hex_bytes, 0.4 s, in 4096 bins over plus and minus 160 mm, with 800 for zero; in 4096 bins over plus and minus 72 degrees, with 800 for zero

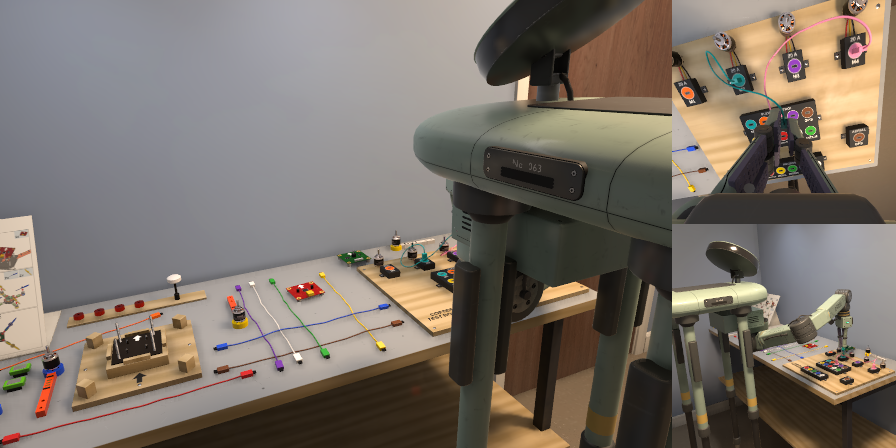R 318 399 1152, 0 100 0, 99 0 15, 7. Base. Camera 539, -1 31 95, 100 5 0

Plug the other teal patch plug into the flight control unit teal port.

6A56687DA801803C98F4E800800800
